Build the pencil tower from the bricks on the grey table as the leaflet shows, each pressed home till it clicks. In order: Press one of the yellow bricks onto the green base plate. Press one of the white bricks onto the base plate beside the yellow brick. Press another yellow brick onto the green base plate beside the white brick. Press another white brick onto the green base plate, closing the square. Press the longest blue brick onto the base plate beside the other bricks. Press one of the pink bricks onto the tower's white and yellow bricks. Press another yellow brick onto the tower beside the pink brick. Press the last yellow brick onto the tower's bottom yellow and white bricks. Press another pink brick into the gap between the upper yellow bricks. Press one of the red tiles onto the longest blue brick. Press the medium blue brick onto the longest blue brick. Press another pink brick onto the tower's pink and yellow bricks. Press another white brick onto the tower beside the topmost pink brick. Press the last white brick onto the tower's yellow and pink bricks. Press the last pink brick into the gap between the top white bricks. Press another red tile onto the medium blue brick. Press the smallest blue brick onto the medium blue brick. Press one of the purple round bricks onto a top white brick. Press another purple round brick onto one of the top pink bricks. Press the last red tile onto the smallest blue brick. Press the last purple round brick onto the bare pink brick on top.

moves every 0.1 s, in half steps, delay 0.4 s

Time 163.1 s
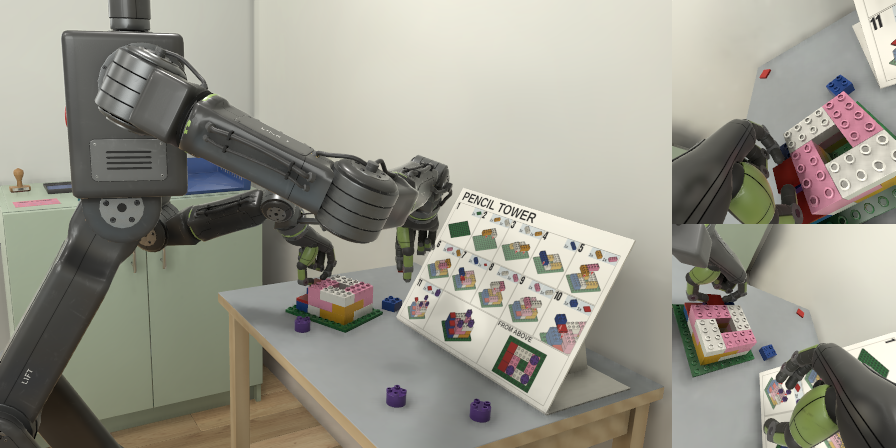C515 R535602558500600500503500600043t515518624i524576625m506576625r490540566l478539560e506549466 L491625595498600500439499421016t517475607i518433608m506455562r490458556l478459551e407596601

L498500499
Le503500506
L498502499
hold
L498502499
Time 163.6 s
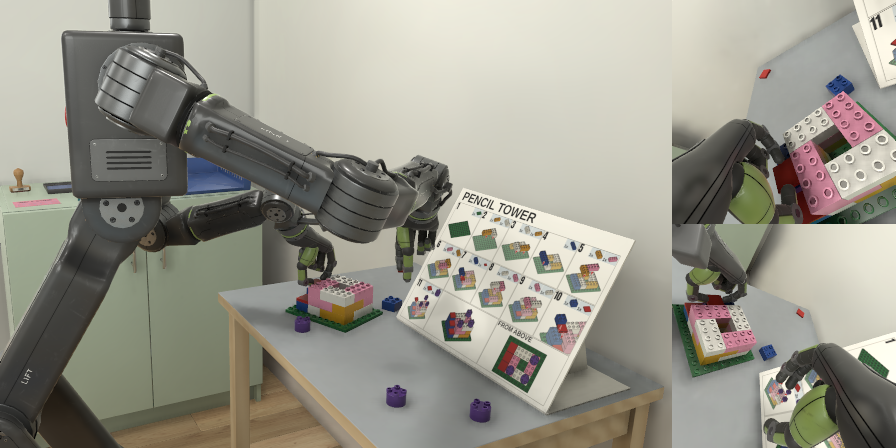C515 R535602558500600500503500600043t515518624i524576625m506576625r490540566l478539560e506549466 L491626595498600500439499420016t517475607i518433608m506455562r490458556l478459551e407596601

L497504501
hold
hold
Lt500495498i501507497
Lt500498499i500502499
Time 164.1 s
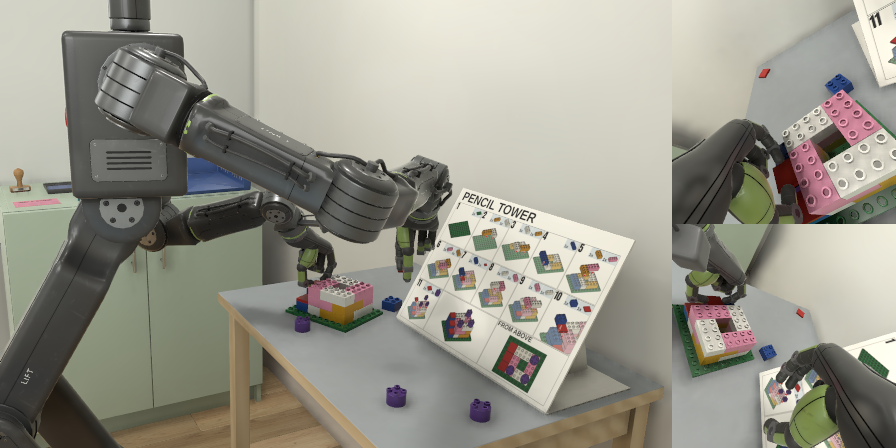C515 R535602558500600500503500600043t515518624i524576625m506576625r490540566l478539560e506549466 L491626595498600500439499421016t517475607i518433608m506455562r490458556l478459551e407596601

L498500499t500501500i500499500
L497498501t500504500i500497500
L495492501500502500500t499506500i499495500
L492488502500506500500t499504500i499494500m500501505r500500503l500501502
Lm500501506r500501504l501502505
Lm500500506r500502507l500501504
L497498501m500500506r500500504
Lt501488500i501512500m500501506r500501505l501501504
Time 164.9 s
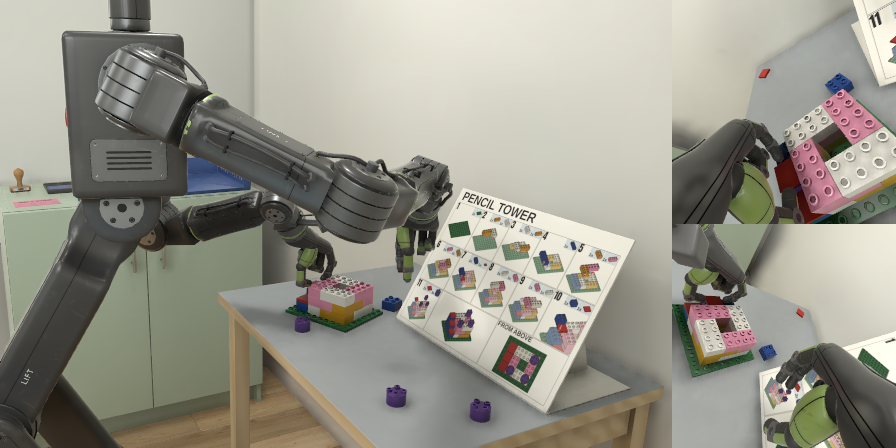C515 R535602558500600500503500600043t515518624i524576625m506576625r490540566l478539560e506549466 L490625596498600500438499422023t516480607i517428608m506455563r490458557l478459552e406596602

Ll501501504
Lt501490500i501512500r500501503
Lt501495499
hold
Lt500501500i501503499
